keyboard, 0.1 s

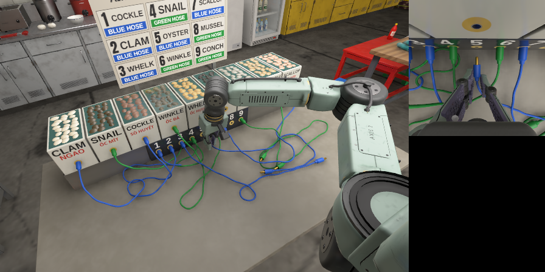R -11 561 592, -10 98 20, 88 0 47, 14. Base. Camera 608, -4 67 75, 100 6 0

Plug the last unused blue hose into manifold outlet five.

> x14
